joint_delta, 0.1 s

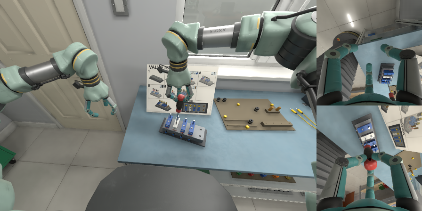R joints 113 13 -108 90 -105 103 -75, 508 -51 1032, 4 -15 -99, 42 -89 15, 20, tips 0 -15 145, 16 5 145, -16 14 146. L joints 88 54 -80 111 -130 122 32, 457 278 980, 0 1 -100, 96 27 0, 62, tips 0 39 147, 34 -19 146, -34 -20 146. Torso joints 357. Base. Head 5 46. Camera 107 8 1393, 69 6 -72, 8 -100 0

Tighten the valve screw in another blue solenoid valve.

R489492503460507533660485t500508496i489495494m515489491 L500500500500500500500501t500500500i500500500m499500500 B500500500
